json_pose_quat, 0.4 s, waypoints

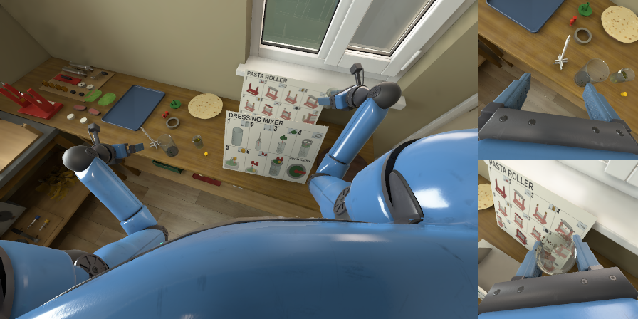R 541 -487 301, 74 6 -66, 22 -96 16, 52. L 548 362 195, 64 -8 -77, -12 -99 0, 94. Base. Camera 93 -14 782, 45 -10 -89, -22 -98 0
{"right": {"position": [0.541, -0.487, 0.301], "rotation": [0.030, 0.902, 0.135, 0.408], "gripper": 0.052}, "left": {"position": [0.548, 0.362, 0.195], "rotation": [0.022, 0.938, -0.057, 0.342], "gripper": 0.094}, "base": [0.000, 0.000, 0.000]}

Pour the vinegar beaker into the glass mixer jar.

{"right": {"position": [0.524, -0.576, 0.223], "rotation": [0.047, 0.915, 0.024, 0.400], "gripper": 0.041}}
